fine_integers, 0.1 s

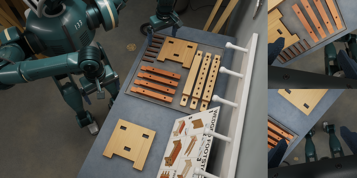R 459 8 1167, 0 0 -100, 0 -100 0, 110. L 321 365 1140, 1 -4 -100, -10 -99 4, 110. Base. Camera 888 -50 1863, -47 20 -86, 50 87 -7
45925,842,116721,-31404,-3,0,11000,32132,36543,114047,30970,-1571,242,11000,0,0,0

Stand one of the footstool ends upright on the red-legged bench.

45924,861,116694,-31410,0,-1,11000,32254,37583,113041,30247,-3807,854,11000,-5,-15,0
